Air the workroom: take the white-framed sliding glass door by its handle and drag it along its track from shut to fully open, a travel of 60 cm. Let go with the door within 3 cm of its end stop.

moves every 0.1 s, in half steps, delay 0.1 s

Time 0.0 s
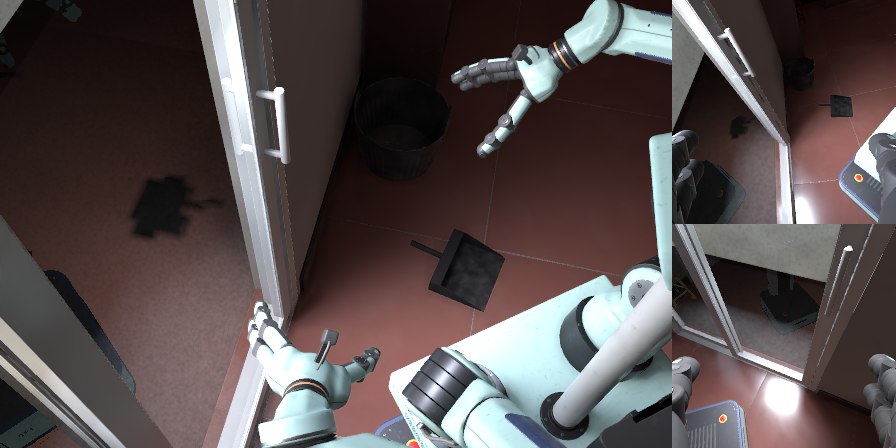C558 R569764481426566487487505599152t500408677i515590678m485590678e673690424 L494750357503567574594523476152t500592677i515409678m485409678e578713283

hold
R494502501t500504500i500497500m500497500 L498500499
R487502503501502498500t500507500i500493500m500493500 L498498496
R472506505502504494500t500510500i500490500m500490500 L496496492
R457510508504506493500t500510500i500490500m500490500 L495496488
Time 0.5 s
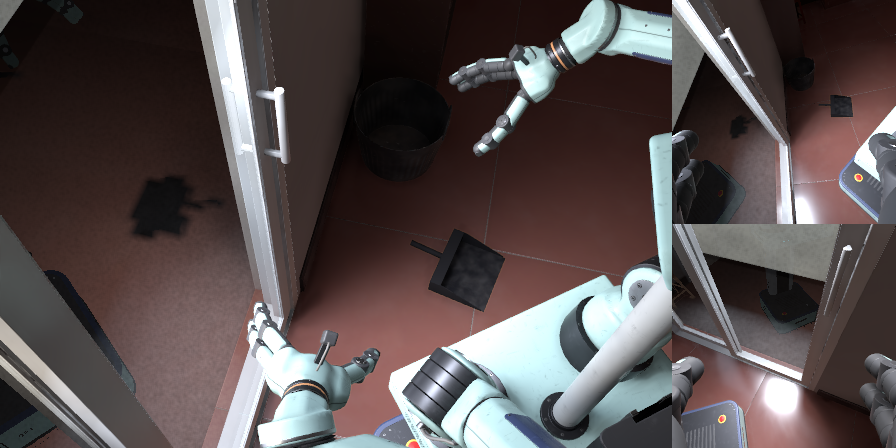C558 R566765482427568489488504599145t500415677i515583679m485583679e671690425 L494749356502567574594523476152t500592677i515409678m485409678e577713283

R437518510503508490500t500509500i500490500m500490500 L493494484
R420524514505512488500t500507500i500489500m500489500 L491490477
R409528518505512488500t500506499i500490499m500490499 L488490474
R405532520506512489500t500506499i500490499m500490499 L487490471
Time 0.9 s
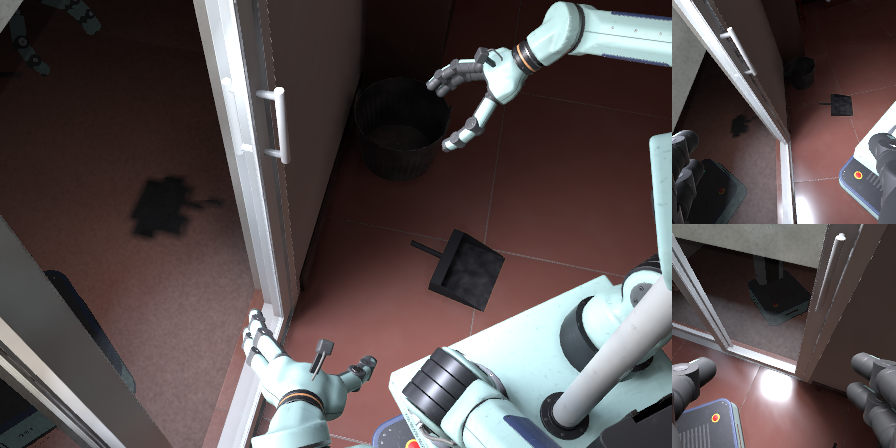C558 R553769485432573494494503600124t500425677i515572679m485572679e665691431 L492748352502567574594523476152t500592677i515409678m485409678e577714282

R404536522505512491500t500506500i500490500m500490500 L487490471
R403536523505512494500t500507500i500489500m500489500 L487488471
R406538526505510494500t500508500i500488500m500488500 L487488471
R407540527504508495500t500509500i500488500m500488500 L487488471
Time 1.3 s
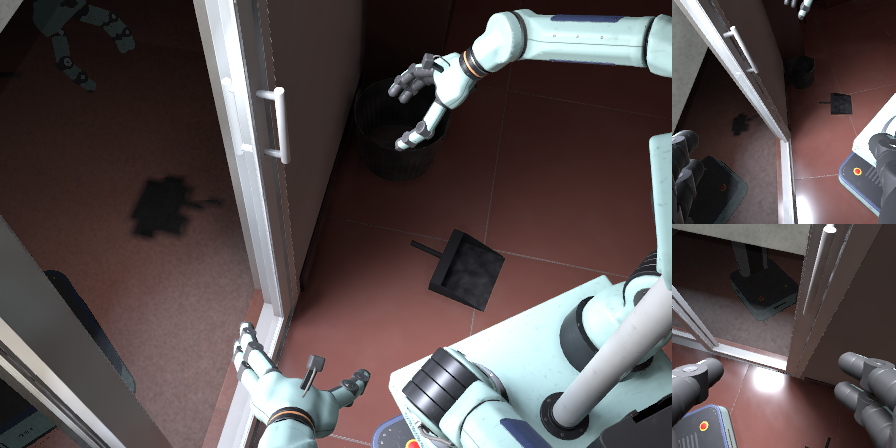C558 R530777491437578502503500600101t500434677i515557678m485557678e643694442 L489745345502567574594523476152t500592677i515409678m485409678e574715280

R409544528503508497500t500509500i500488500m500488500 L487488471
R410546530503506500500t500509500i500488500m500488500 L489488473
R412546531503506503500t500509500i500488500m500488500 L487490471
R412548534t500509500i500495500m500495500 L487490471
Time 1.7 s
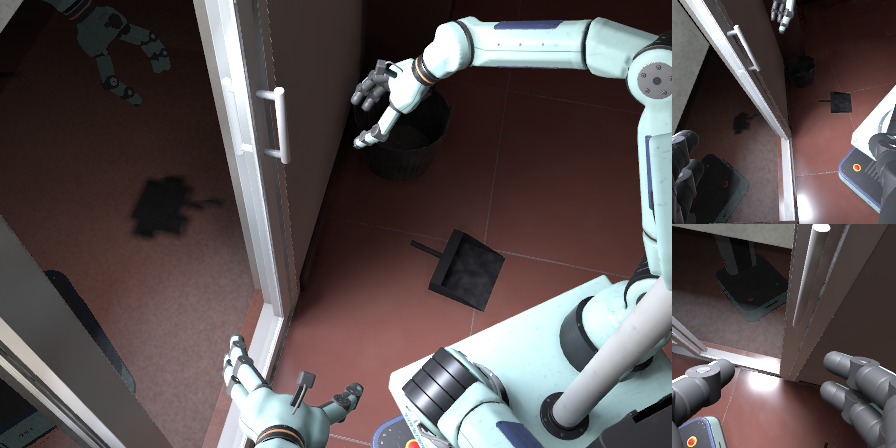C558 R511787497439579506507498600076t500444677i515543678m485543678e624702448 L486743339502567574594523476152t500592677i515409678m485409678e571715278

R419548532499504504500t500509500i500495500m500495500 L489488473
R426546530501502506500t500510500i500497500m500497500 L489490475
R440540528501502506500t500511500 L492492478
R452532523499502507500t500504500i500496500m500496500 L494494482
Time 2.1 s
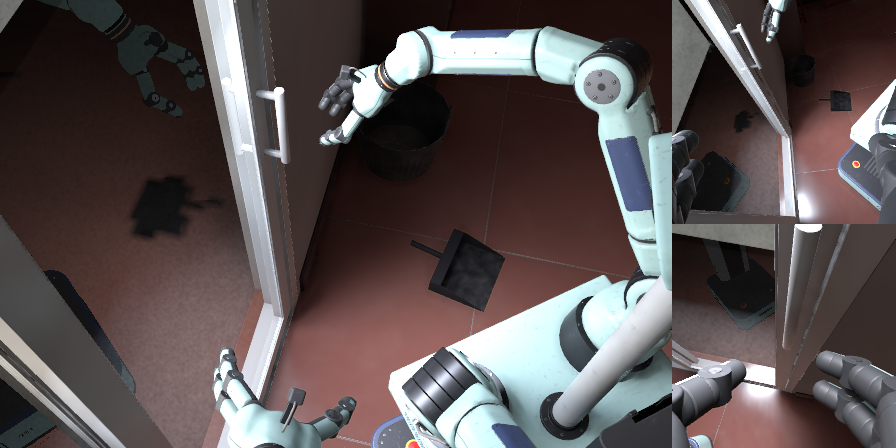C558 R495797503437578506509499600060t500456677i515539678m485539678e610712455 L484740334503567574594523476152t500592677i515409678m485409678e568716276

R466522516t500513498i500488498m500488498 L495494488
R480514512t500502500i500499500m500499500 L498496493
R489506507500500503500t500501500i500502500m500502500
Ri500506501m500506501
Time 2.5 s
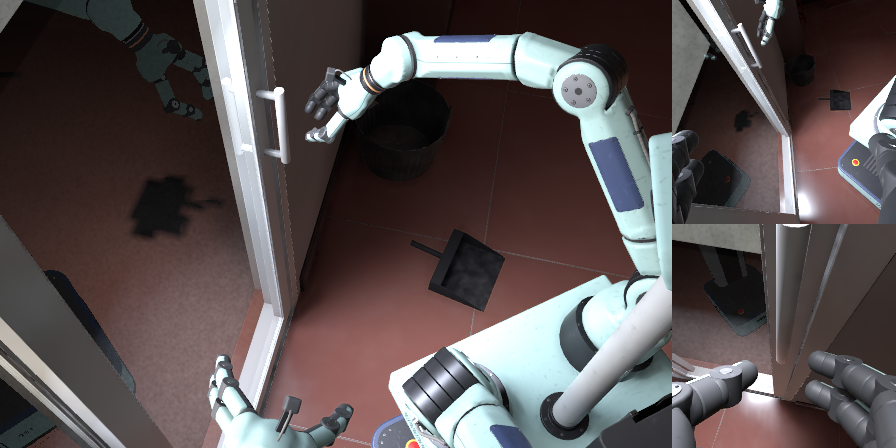C558 R489800505435576506509500600050t500462676i515534678m485534678e606717458 L483740332503567574594523476152t500592677i515409678m485409678e567716276

hold
R502500501
Ri500499500m500499500
R489500501t500504500i500496500m500496500
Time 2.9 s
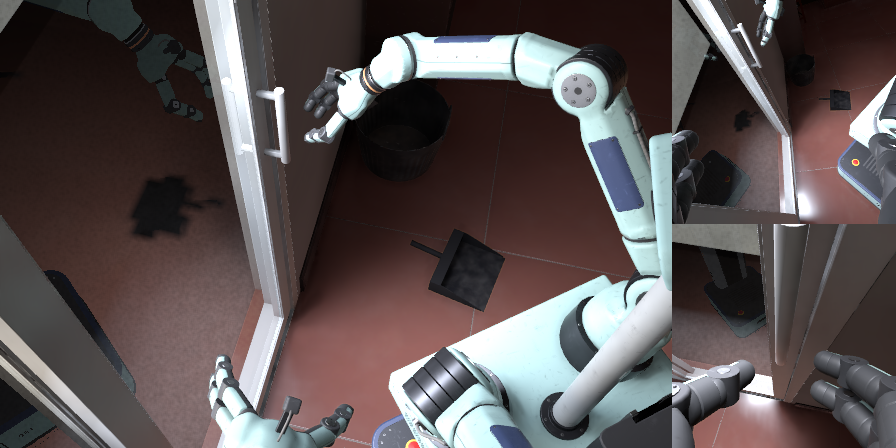C558 R489800506435576506509500600054t500461676i515537678m485537678e606717458 L483740332503567574594523476152t500592677i515409678m485409678e567716276

R472500503t500505500i500495500m500495500
R452500502i500495500m500495500
R439500504t500505500i500495500m500495500
R436498504t500505500i500495500m500495500
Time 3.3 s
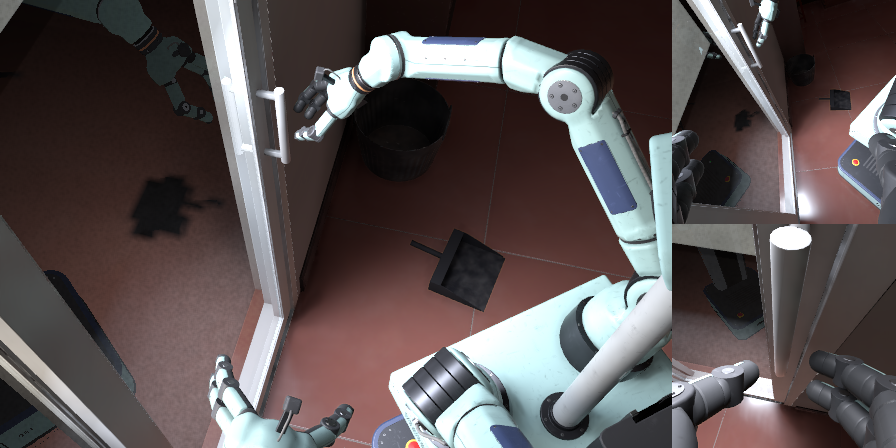C558 R480800506435576506509500600043t500466676i515532678m485532678e598722457 L483740332502567574594523476152t500592677i515409678m485409678e567716276

R446500505i500495500m500495500
R461500504t500505500i500495500m500495500
R475500502t500504500i500495500m500495500
R489500501t500504500i500495500m500495500
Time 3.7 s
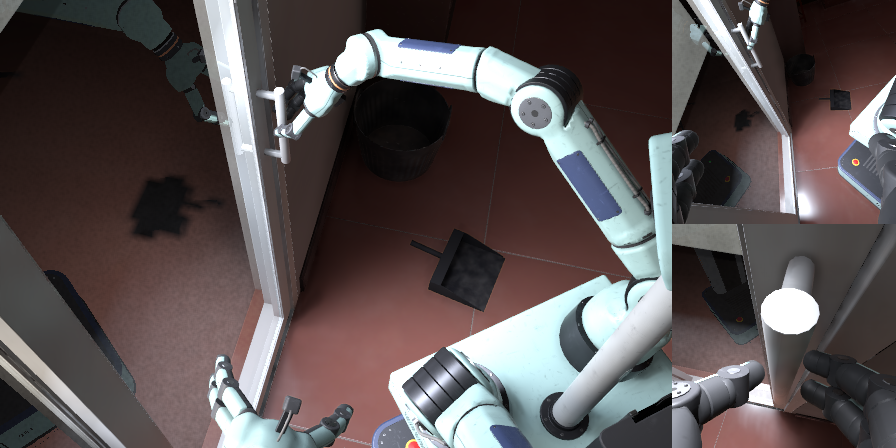C558 R471800507435576506509500600031t500472676i515526678m485526678e590729456 L483740332502567574594523476152t500592677i515409678m485409678e567716276

Rt500504500i500495500m500495500
R500498500t500504500i500495500m500495500
Rt500504500i500495500m500495500
Rt500504500i500495500m500495500
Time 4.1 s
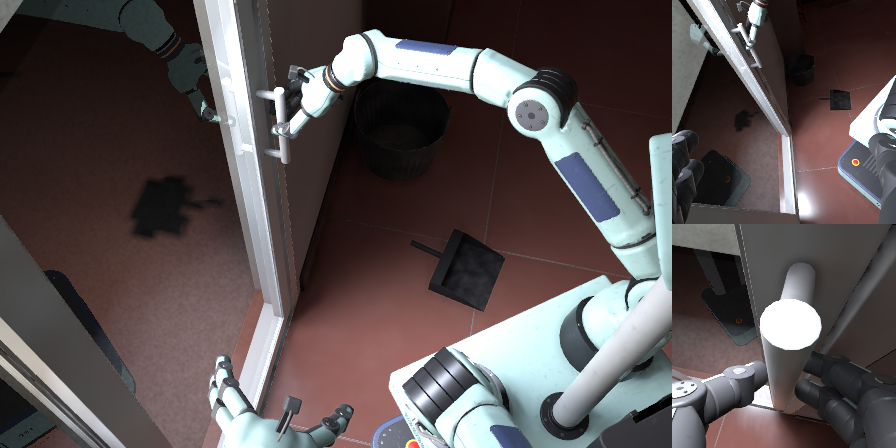C558 R471800507435576506509500600021t500477676i515520678m485520678e590729456 L483740332503567574594523476152t500592677i515409678m485409678e567716276

Rt500504500i500495500m500495500
Rt500504500i500495500m500499500
Rt500499500i500495500
Ri500495500m500500499
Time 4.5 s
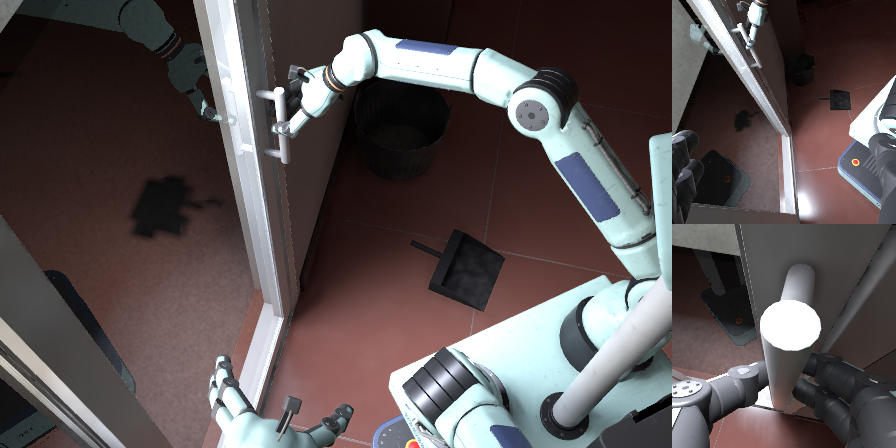C558 R471800507435576506509500600015t500479677i515514678m485519679e590729456 L483740332503567574594523476152t500592677i515409678m485409678e567716276

Ri500495500
Ri500495500
Ri500498500
Rt500512496i500492496m500490497
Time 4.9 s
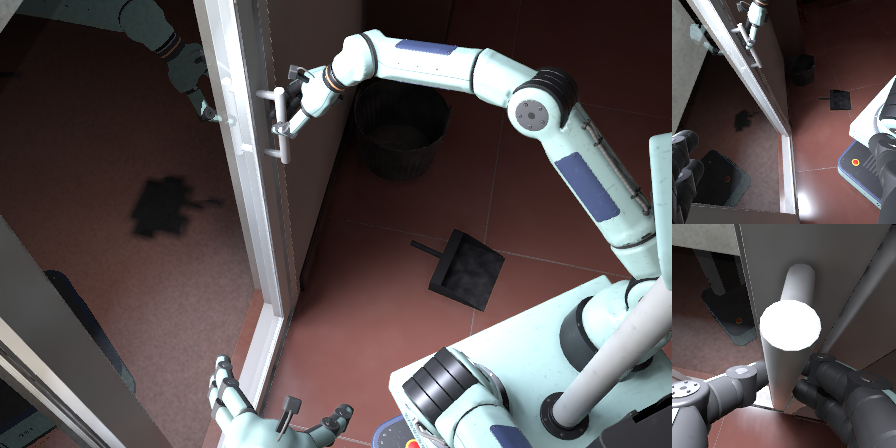C558 R471800507435576506509500600014t500477677i515509678m485519678e590729456 L483740332503567574594523476152t500592677i515409678m485409678e567716276

Rt500524490i500485492m500482493
Rt500530485i500479489m500476490
R500498500i500484492m500476489
R501498496t500527486m500474489
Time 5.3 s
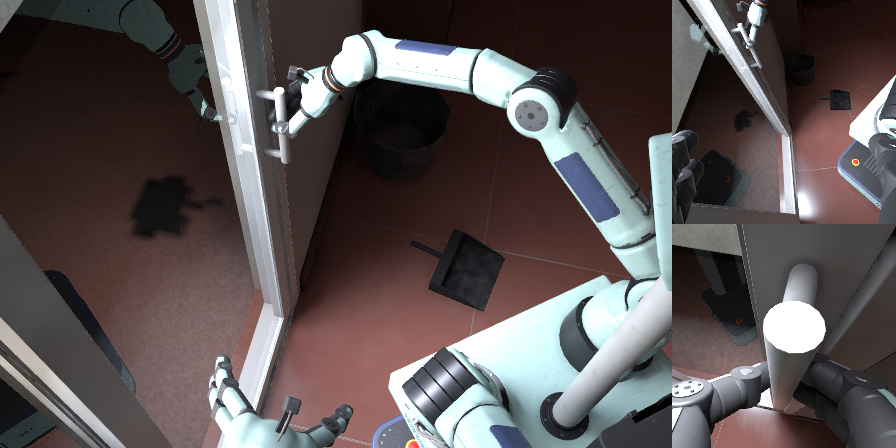C558 R470800507435576506509500600005t500482675i515502674m485518678e589729456 L483740332503567574594523476152t500592677i515409678m485409678e567716276

R499498486
R496498473
R493498455497498500500m500472488
R488498436497496500500
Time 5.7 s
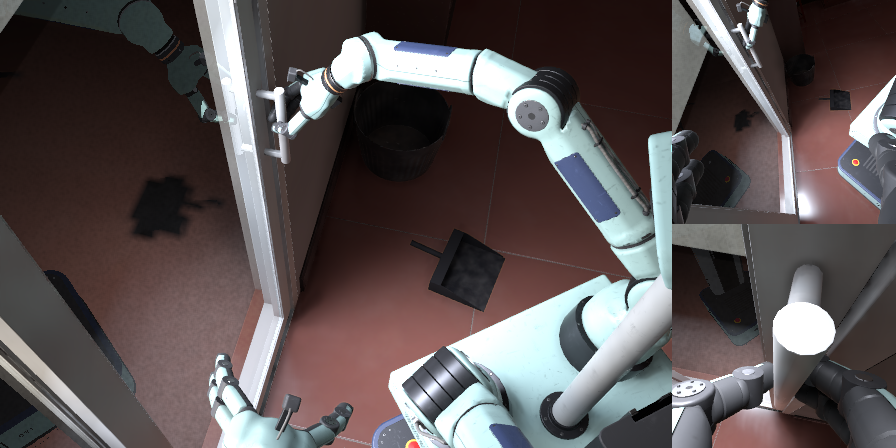C558 R470800505435576508510498600004t500486674i515504675m485522678e589727455 L483740333503567574594523476152t500592677i515409678m485409678e567716276

R484498413t500523487i500482491m500471489
R475498386494494501500
R469498365t500519489m500466488
R465500348493492502500t500516490i500475488
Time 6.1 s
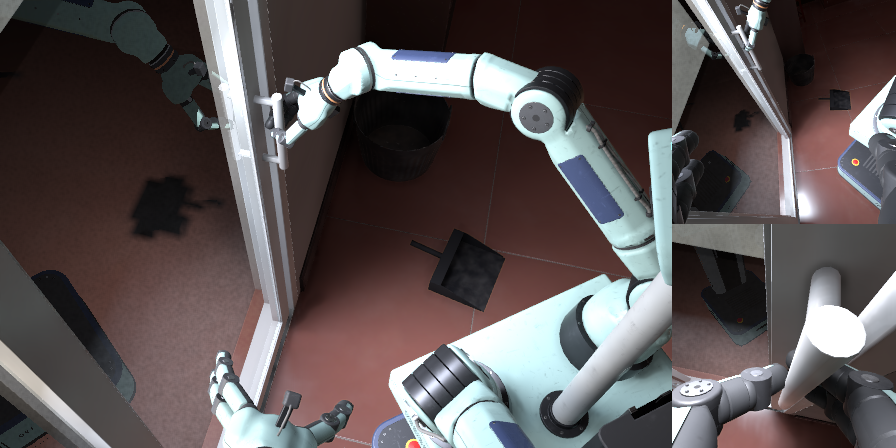C558 R469800497435576508509497600005t500493672i515511678m485530679e589724451 L483740333503567574594523476152t500592677i515409678m485409678e567716276

R461500340
R461500340495492503500
R463500347496492502500
R467500358
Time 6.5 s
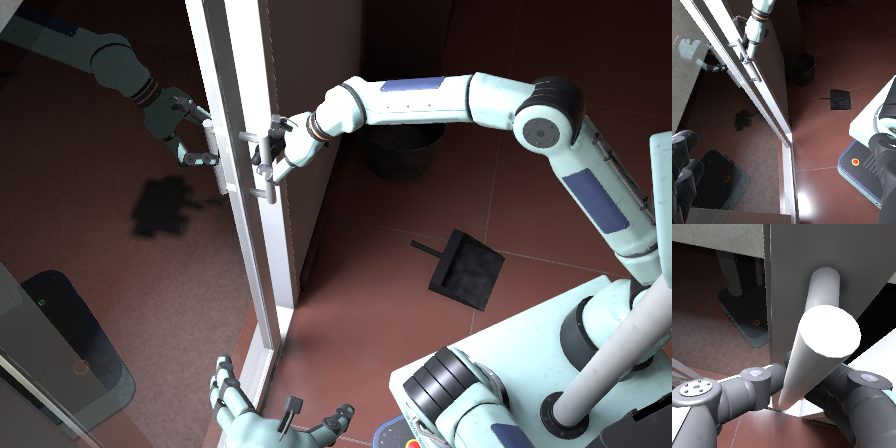C558 R462800468435576505506498600004t500491672i515509677m485527679e585717436 L484740332502567574595523477152t500592677i515409678m485409678e568716276

R468500367496494502500
R471500372 L498500499
R470500371497494503500
R468500364497492503500
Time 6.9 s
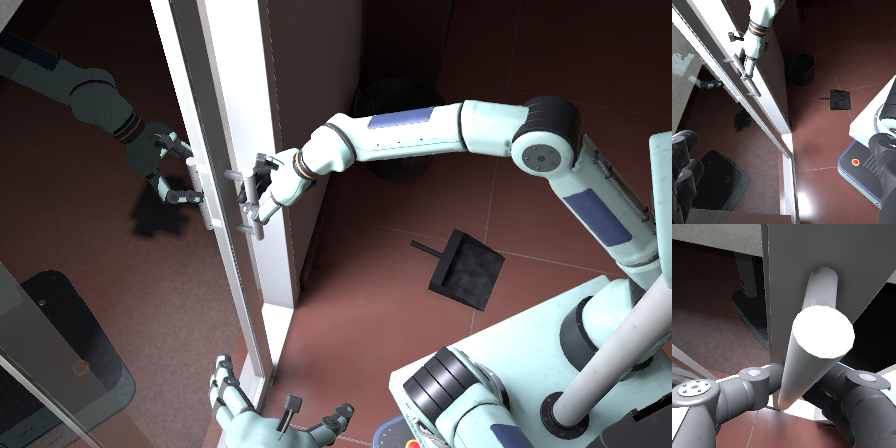C558 R457800447435576504505498600004t500491673i515508677m485527679e582714423 L483740332503567574594523476152t500592677i515409678m485409678e567716276

R466500357
R465500351496492505500
R465500348496490505500 L498500493
R465500348
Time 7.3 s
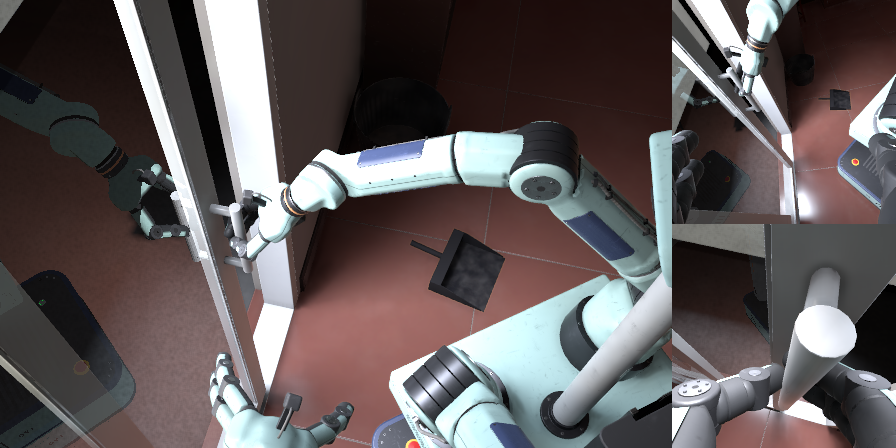C558 R452800425435576503502499600004t500491672i515508677m485527679e578714409 L483739332503567574594523476152t500592677i515409678m485409678e567716276

R465500351497492503500
R467500355497492503500 L499502494
R467500358496492505500
R469500362496492505500 L498500499
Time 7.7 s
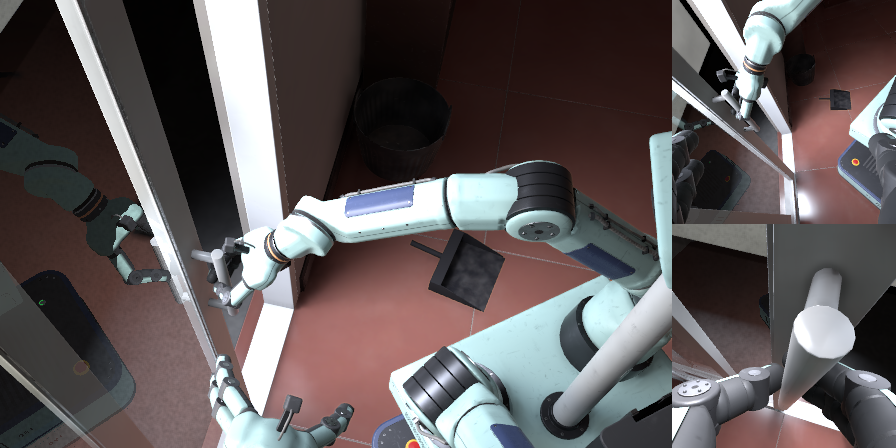C558 R446800400435576501500499600004t500491673i515507677m485527679e574717393 L484740332502567574594523476152t500592677i515409678m485409678e567716276

R469500365497492503500
R469500368497490503500
R471500375 L498502496
R474500385498492506500
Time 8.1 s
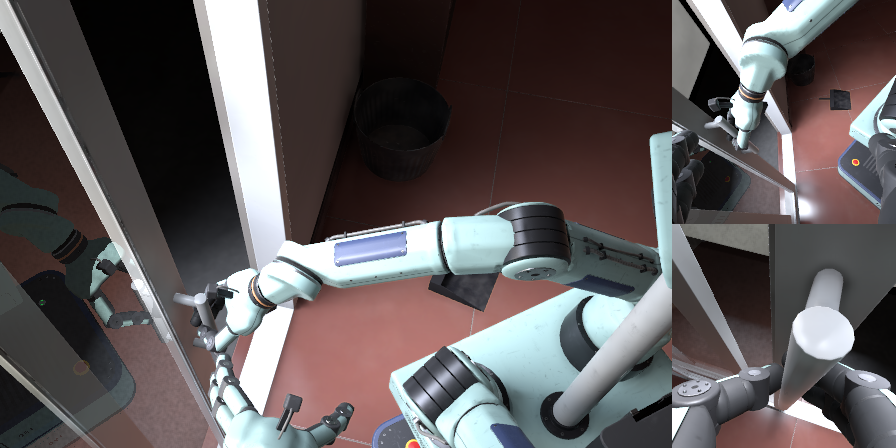C558 R441800379435576499497499600003t500491673i515507676m485526678e571723379 L483739332502567574594523476152t500592677i515409678m485409678e567716276

R476500397
R479500410
R485500425496494505500
R487500437
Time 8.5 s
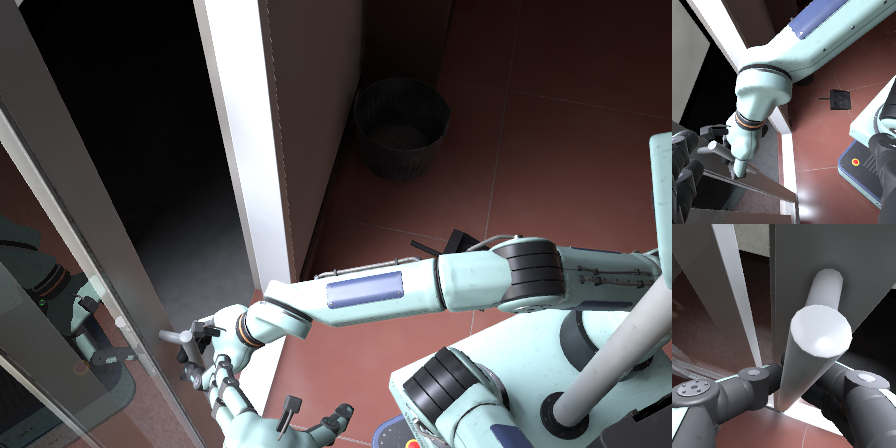C558 R438800365434575499496499600003t500490673i515506676m485526678e570727372 L483740332502567574594523476152t500592677i515409678m485409678e567716276

R490500450497494503500 L500500497
R491500461
R494500469
hold
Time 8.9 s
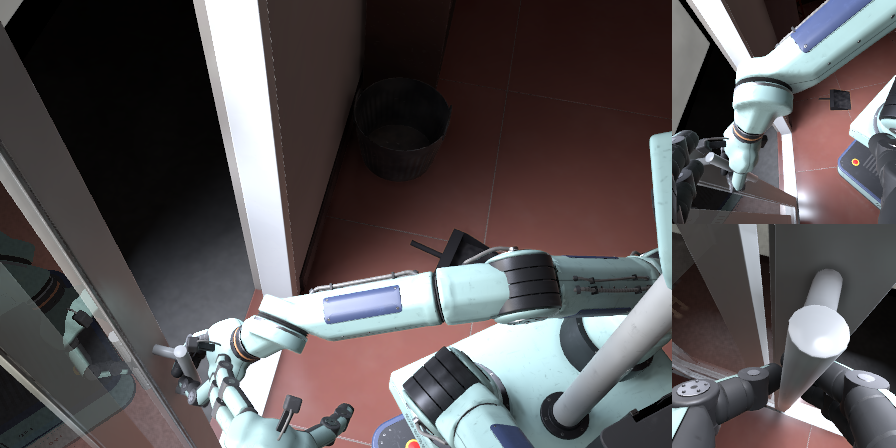C558 R436800360434576498496499600003t500490673i515506676m485525678e569730369 L483740332503567574594523476152t500592677i515409678m485409678e567716276

hold
R495500481t500514493i500486493m500476493
R497500485t500504498i500496498m500493499 L500500497
R499500489t500499500i500500501m500500501
R498500493i500500499
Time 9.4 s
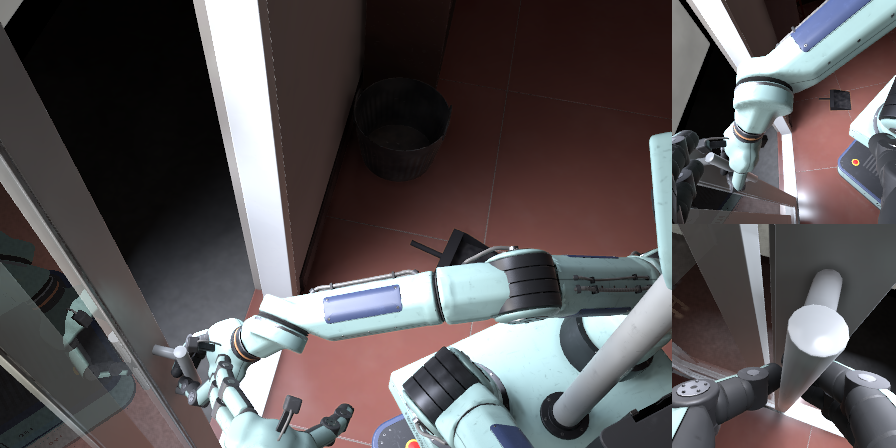C558 R436800360434575497495499600006t500489673i515508677m485527679e569730369 L483740332502567574594523476152t500592677i515409678m485409678e567716276

R500500497t500499500i500499499m500499500
R502500501t500499500i500500499m500499499
R505500504499498502500t500496500i500502500m500501499
R509500505t500489501i500510500m500505498
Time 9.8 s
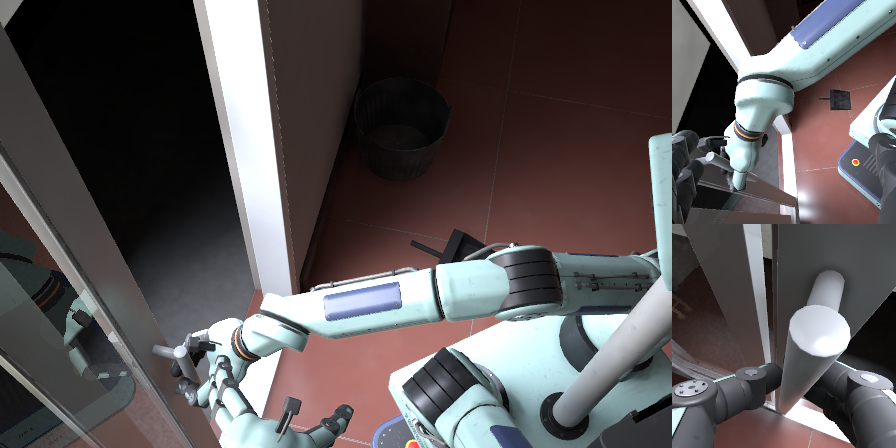C558 R436800360433574496493500600009t500487673i515509677m485529679e569729370 L483740332503567574594523476152t500592677i515409678m485409678e567716276

R516500506t500483502i500521500m500509498
R525500505t500483503i500527500m500510500
R541500503t500485502i500529499m500511500
R557500503t500487501i500518500m500510500
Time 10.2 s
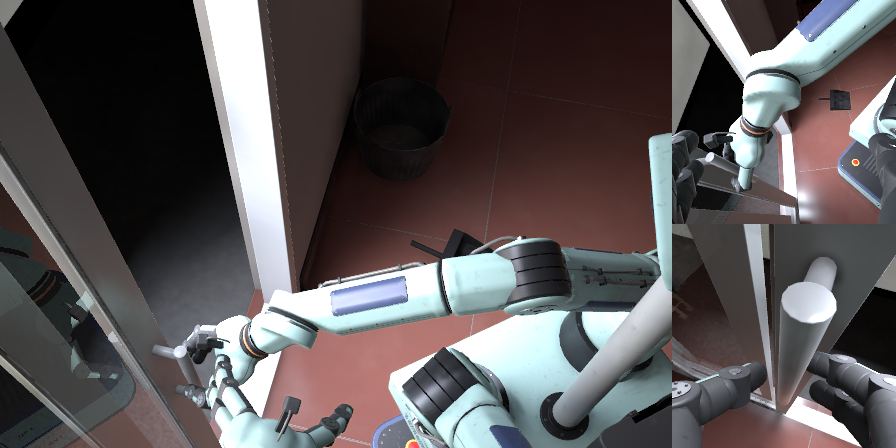C558 R442800361433574495493500600046t500469676i515535677m485539678e573723371 L483740332503567574594523476152t500592677i515409678m485409678e567716276

R570498504t500487501i500509501m500511500
R574498505t500488500i500505501m500511500
R567498504t500491500
R556498502t500495500m500504500 L500500500
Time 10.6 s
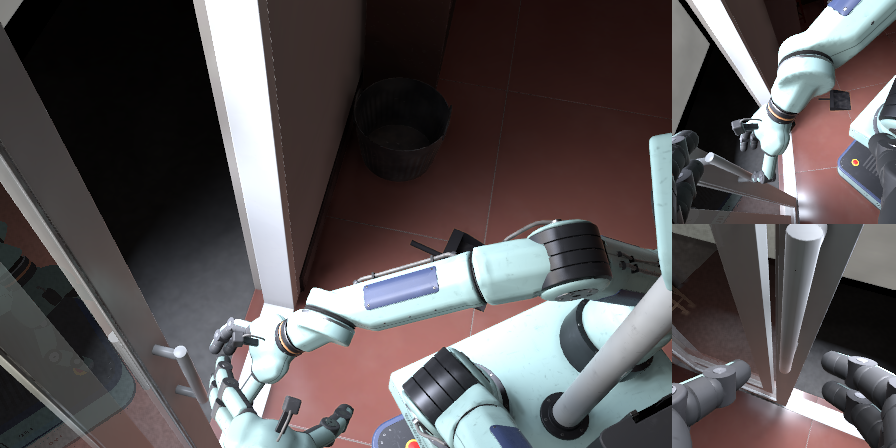C558 R456800362433574495493500600071t500454676i515545678m485551678e584712371 L483740332503567574594523476152t500592677i515409678m485409678e567716276

R540498502m500500501
R526498503m500498500
Rm500497500
hold
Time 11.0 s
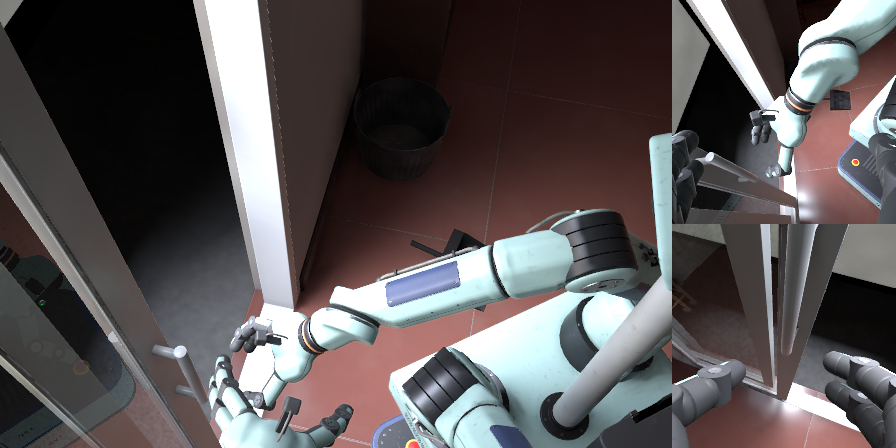C558 R463799362433574495493500600073t500452677i515546678m485551678e588708371 L483740332503567574594523476152t500592677i515409678m485409678e567716276

R500500500m500497500
Rm500497500
Rm500497500
hold
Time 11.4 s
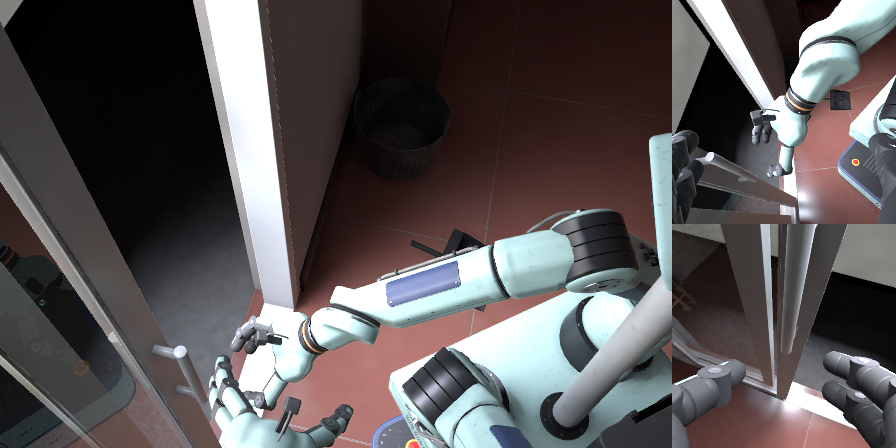C558 R463799362433574495493500600072t500452677i515546678m485548678e588708371 L483740332503567574594523476152t500592677i515409678m485409678e567716276

hold
hold
hold
hold
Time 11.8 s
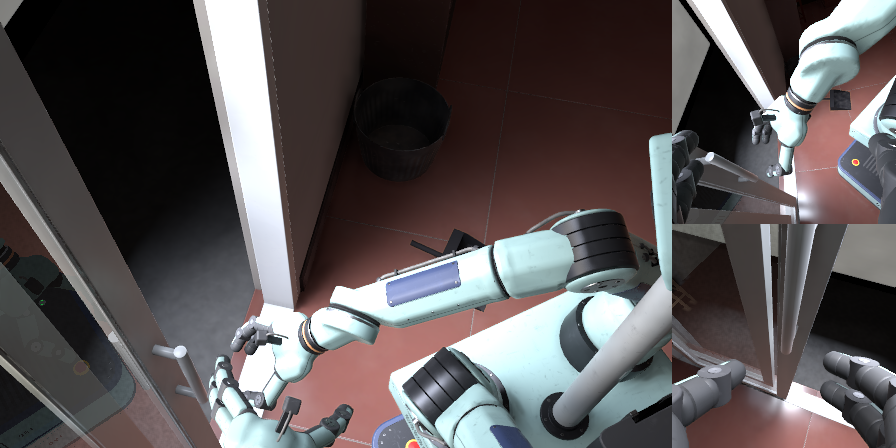C558 R463799362433574495493500600072t500452677i515546678m485547678e588708371 L483740332503567574594523476152t500592677i515409678m485409678e567716276

done
